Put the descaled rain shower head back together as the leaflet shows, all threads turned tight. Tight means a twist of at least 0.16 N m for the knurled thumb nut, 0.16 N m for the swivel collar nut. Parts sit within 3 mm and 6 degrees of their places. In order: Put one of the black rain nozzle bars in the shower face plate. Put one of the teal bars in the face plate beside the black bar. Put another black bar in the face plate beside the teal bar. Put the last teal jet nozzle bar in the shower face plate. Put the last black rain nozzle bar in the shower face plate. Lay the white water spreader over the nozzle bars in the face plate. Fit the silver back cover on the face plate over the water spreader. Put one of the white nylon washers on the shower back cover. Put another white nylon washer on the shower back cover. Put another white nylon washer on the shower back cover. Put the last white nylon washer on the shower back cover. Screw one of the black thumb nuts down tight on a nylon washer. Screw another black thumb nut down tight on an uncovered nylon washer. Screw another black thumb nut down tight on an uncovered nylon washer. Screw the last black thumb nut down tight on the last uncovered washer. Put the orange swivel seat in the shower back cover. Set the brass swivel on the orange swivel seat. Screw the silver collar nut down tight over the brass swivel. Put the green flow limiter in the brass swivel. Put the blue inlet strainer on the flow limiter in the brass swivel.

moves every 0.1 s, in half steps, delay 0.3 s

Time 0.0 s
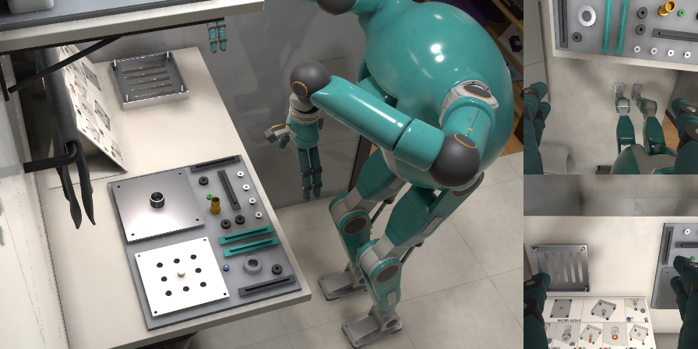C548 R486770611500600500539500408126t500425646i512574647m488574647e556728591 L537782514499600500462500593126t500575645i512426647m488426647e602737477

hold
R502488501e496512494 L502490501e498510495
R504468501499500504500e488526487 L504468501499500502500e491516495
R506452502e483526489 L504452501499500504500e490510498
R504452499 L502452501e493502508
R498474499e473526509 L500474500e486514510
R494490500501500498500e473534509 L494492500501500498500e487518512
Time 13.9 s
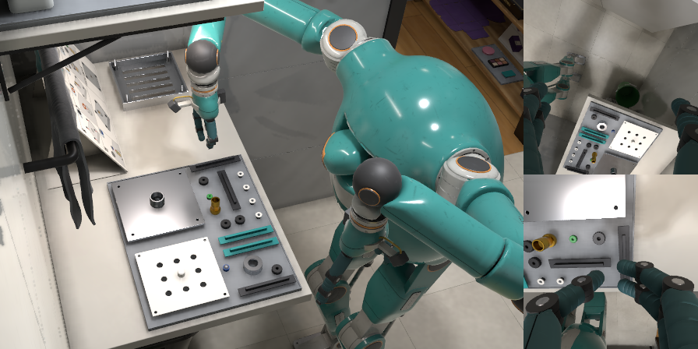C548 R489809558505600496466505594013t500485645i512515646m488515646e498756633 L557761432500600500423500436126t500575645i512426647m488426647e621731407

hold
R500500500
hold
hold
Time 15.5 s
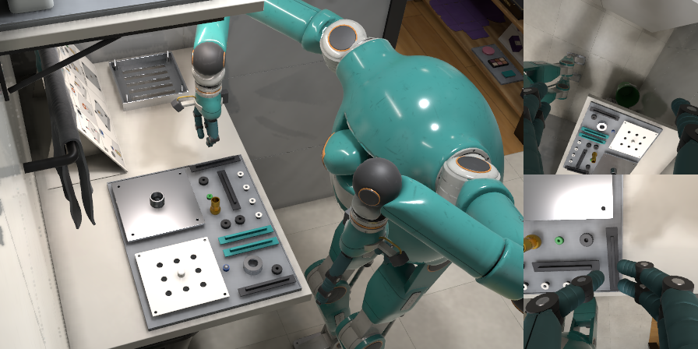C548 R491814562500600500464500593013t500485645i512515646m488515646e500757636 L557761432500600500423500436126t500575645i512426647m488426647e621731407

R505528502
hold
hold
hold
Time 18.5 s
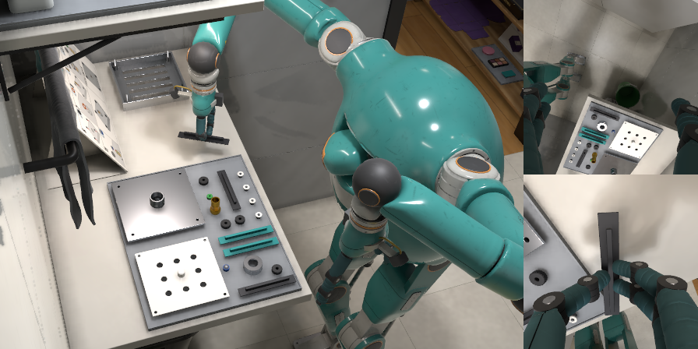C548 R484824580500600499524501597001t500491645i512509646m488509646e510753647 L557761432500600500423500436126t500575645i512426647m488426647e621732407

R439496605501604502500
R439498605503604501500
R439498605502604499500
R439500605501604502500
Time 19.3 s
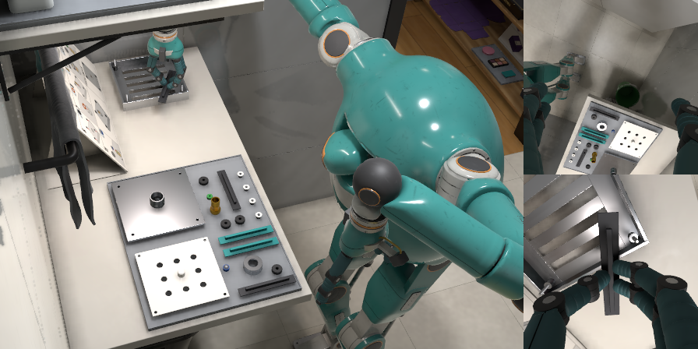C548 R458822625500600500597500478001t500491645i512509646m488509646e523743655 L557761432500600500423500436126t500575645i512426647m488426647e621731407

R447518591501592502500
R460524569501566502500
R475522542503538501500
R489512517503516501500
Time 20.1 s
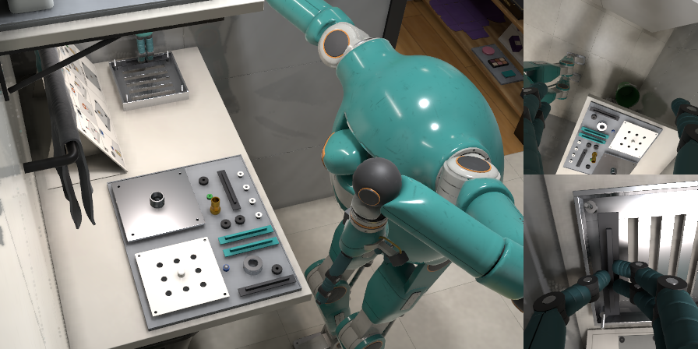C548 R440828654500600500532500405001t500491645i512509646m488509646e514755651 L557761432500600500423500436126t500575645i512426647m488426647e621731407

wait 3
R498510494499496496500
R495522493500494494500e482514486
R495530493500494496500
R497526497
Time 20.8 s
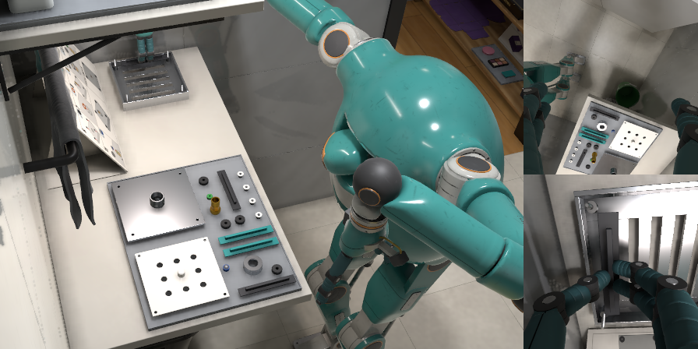C548 R441828655499600501532501405001t500491645i512509646m488509646e514755651 L557761432500600500423500436126t500575645i512426647m488426647e621731407

R500516500
hold
hold
hold
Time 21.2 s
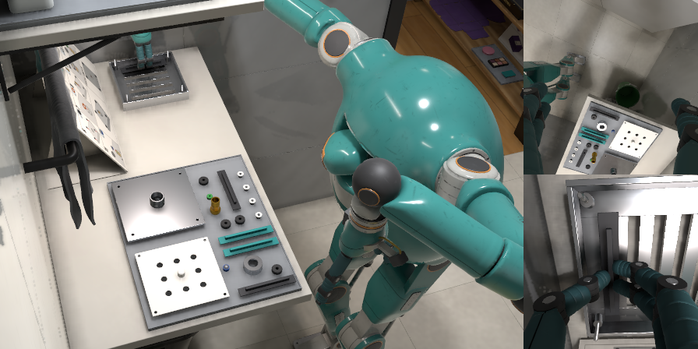C548 R440833653502600501535500406001t500491645i512509646m488509646e511758649 L557761432500600500423500436126t500575645i512426647m488426647e621731407

Rt500505498i500496499m500496498
Rt500501500i500499500m500499500
Rt500499500i500502500m500501500
R500496500t500497500i500503500m500503500
R500480500t500497500i500503500m500504500
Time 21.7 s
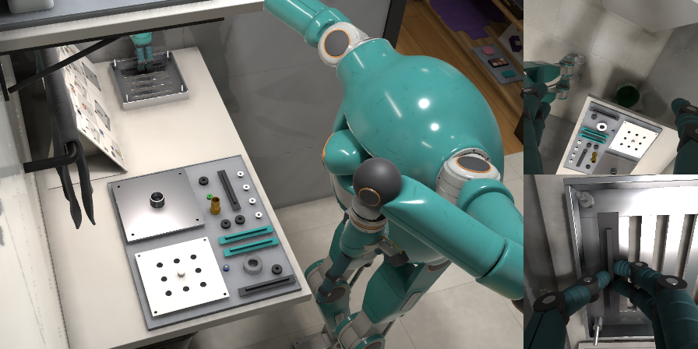C548 R440834653502600501535500406002t500491645i512510646m488509646e511758649 L557761432500600500423500436126t500575645i512426647m488426647e621731407

R502464495500498500500m500503500
R516460468500482500500t500498500
R532464438500464500500t500498500i500501500m500501500
R546474412500446500500
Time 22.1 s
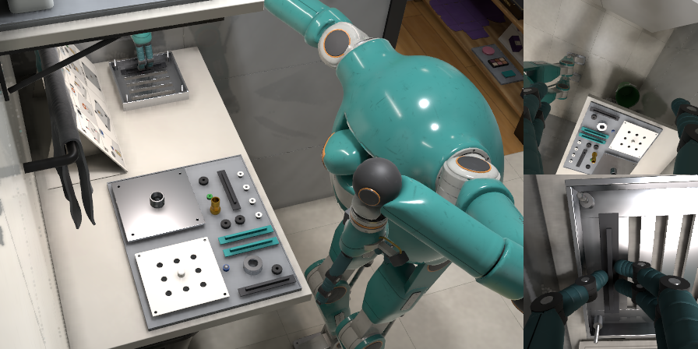C548 R440832653502600501535500406007t500488645i512512647m488512647e512758649 L557761432500600500423500436126t500575645i512426647m488426647e621731407

R554482396498436501500
R557488391497430499500
R557492391497430499500
R556494389497430499500
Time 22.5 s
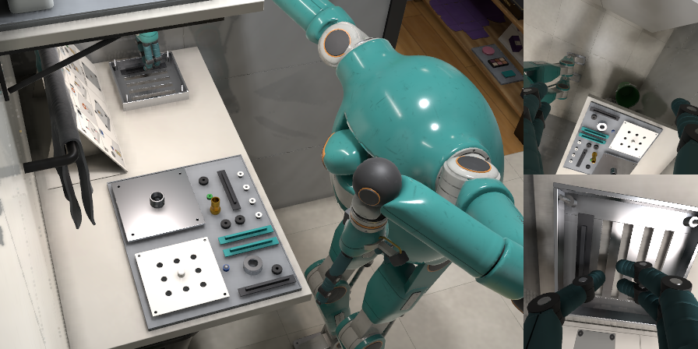C548 R446824641501600502557501418011t500485646i512514647m488514647e517750653 L557761432500600500423500436126t500575645i512426647m488426647e621731407

R556494389499430498500
R555494387499430498500
R554496389497430499500
R556496389497428499500e469516480
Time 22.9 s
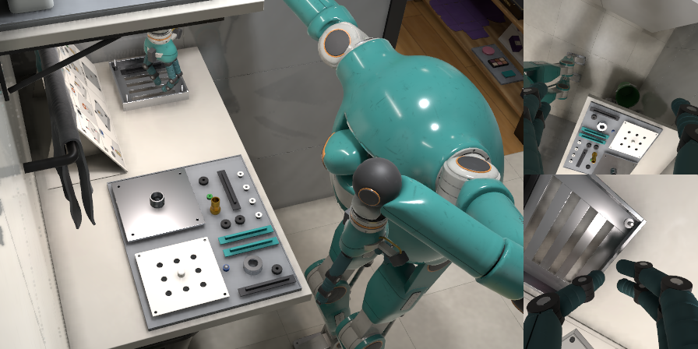C548 R460822615500600502593500463012t500485646i512514647m488514647e520746654 L557761432500600500423500436126t500575645i512426647m488426647e621731407

R556498389497430499500
R556498389499430498500
R557500391500430500500
R554498389498430501500
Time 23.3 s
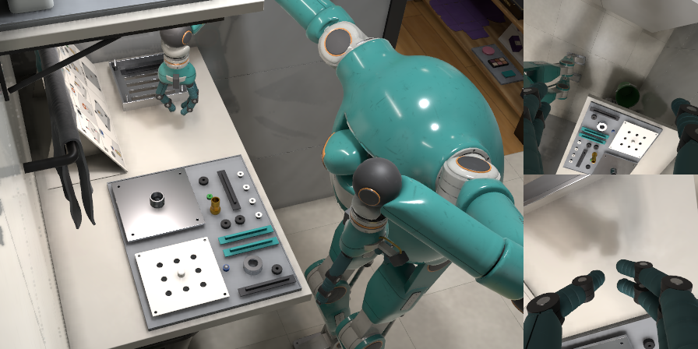C548 R470821594500600501600500509012t500485646i512514647m488514647e516749651 L557761432500600500423500436126t500575645i512426647m488426647e621731407

R554498389497430499500
R555500391499432498500e440534416
R557502391499430498500
R556500389499430498500
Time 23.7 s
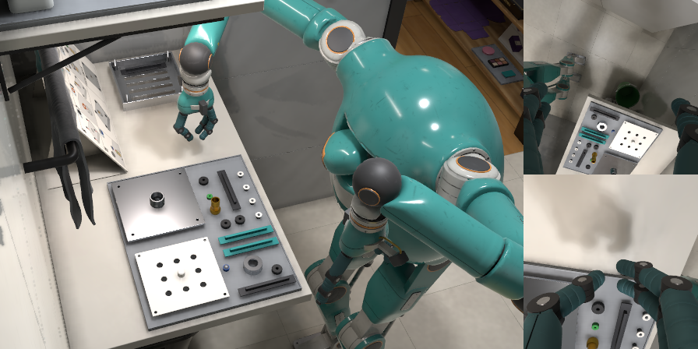C548 R482821570499600501581501558012t500485646i512514647m488514647e504757641 L557761432500600500423500436126t500575645i512426647m488426647e621731407

R556504389499430498500
R554504389500430500500
R555506391500430500500
R557508391499430498500
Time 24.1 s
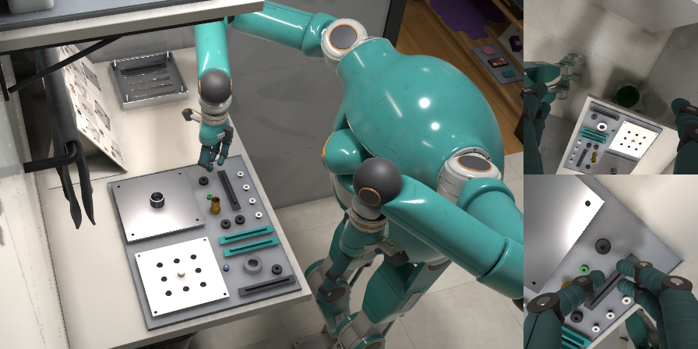C548 R494821546500600500541500591012t500485646i512514647m488514647e491764621 L557761432500600500423500436126t500575645i512426647m488426647e621731407

R554512394499434498500
R543518415497454499500
R530522444498478501500
R515516471498492501500
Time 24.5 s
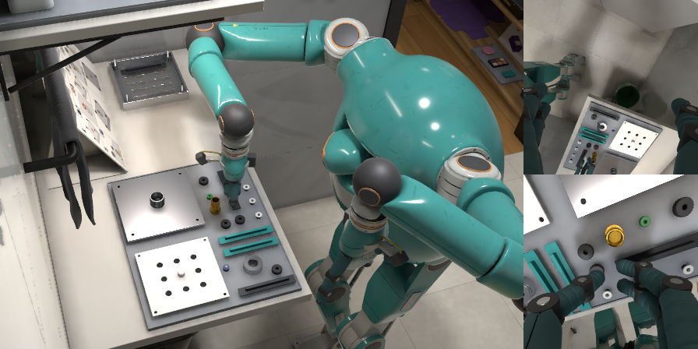C548 R506822522500600501490499599012t500485646i512514647m488514647e486770594 L557761432500600500423500436126t500575645i512426647m488426647e621731407

hold
hold
hold
hold
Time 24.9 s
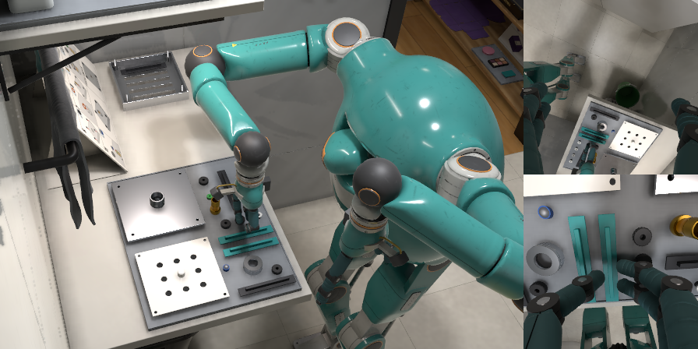C548 R513826509500600500468500595012t500485646i512514647m488514647e487773578 L557761432500600500423500436126t500575645i512426647m488426647e621731407

R503514501
R503530503
R503534503
R502528499
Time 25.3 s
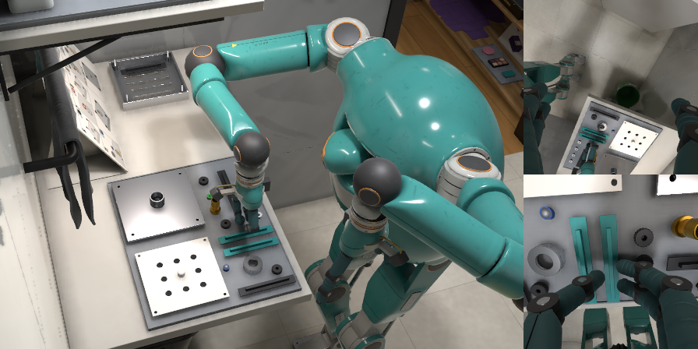C548 R513826509500600500468500595012t500485646i512514647m488514647e487773579 L557761432500600500423500436126t500575645i512426647m488426647e621731407

R500518500
hold
hold
hold
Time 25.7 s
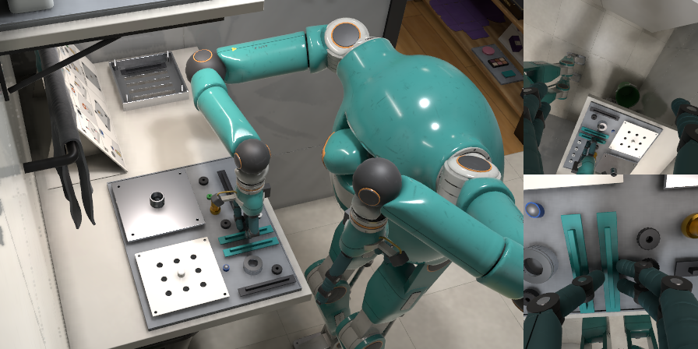C548 R514832509500600500468500595012t500485646i512514647m488514647e487777579 L557761432500600500423500436126t500575645i512426647m488426647e621731407

Rt500505500i500495500m500495500
hold
Rt500505500i500494500m500495500
Rt500503500i500494500m500499500
Rt500504498i500496498m500497498
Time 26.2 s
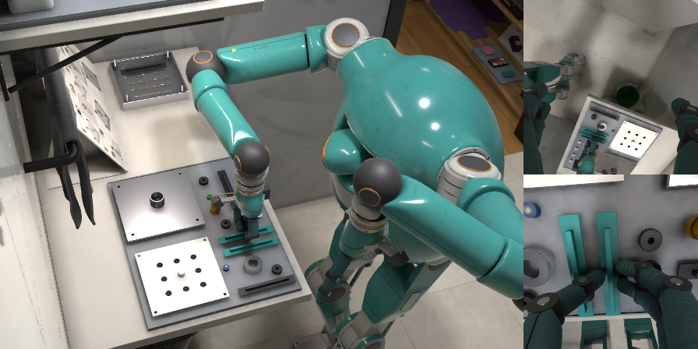C548 R514833509500600500468500595010t500486646i512513647m488513647e487777579 L557761432500600500423500436126t500575645i512426647m488426647e621731407

Rt500508496i500494496m500494497
Rt500511494i500491495m500491496
Rt500510495
R502492499i500490496
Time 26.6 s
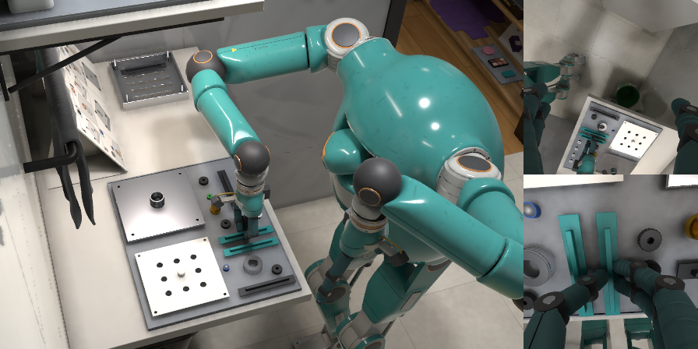C548 R514833509500600500468500595004t500489646i512510648m488511647e487777579 L557761432500600500423500436126t500575645i512426647m488426647e621731407

R500480500t500509496
R495460508500510500500e494470507
R486438525500528500500
R474430550500546500500
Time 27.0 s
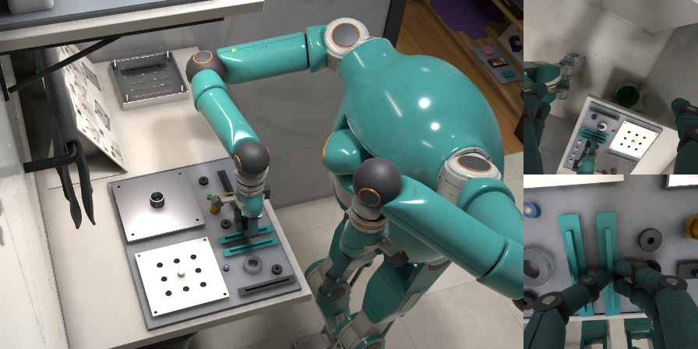C548 R514832509500600500468500595002t500491645i512511647m488509646e487776579 L557761432500600500423500436126t500575645i512426647m488426647e621731407

R460442580500560500500
R450460598502568499500
R445474607501570497500
R445482609500570500500
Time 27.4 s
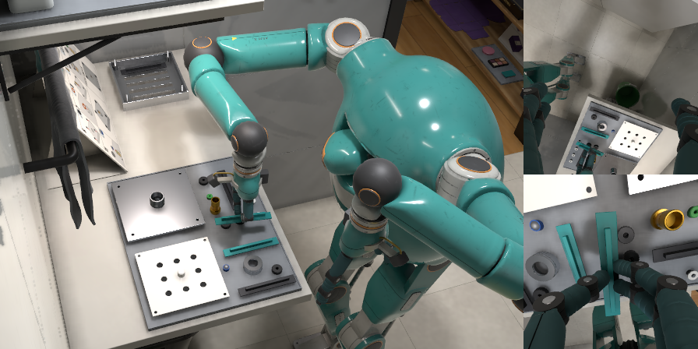C548 R511821515500600499486501599002t500491645i512511647m488509646e485769585 L557761432500600500423500436126t500575645i512426647m488426647e621731407

R445490609500570500500
R445494609502572499500
R445498609502570499500
R442500610500572500500
